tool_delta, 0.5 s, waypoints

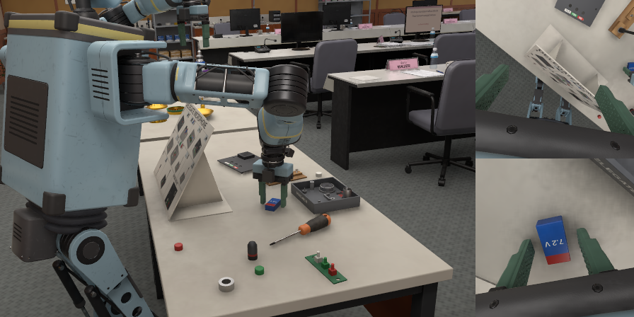R 84 588 1293, -1 100 0, 89 1 -45, 55. L -153 145 1633, 0 100 0, 71 0 -70, 110. Base. Camera 608, -1 33 94, 100 4 0

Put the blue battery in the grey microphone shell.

R501500501499500500500 L499500499500500500500 B500500500
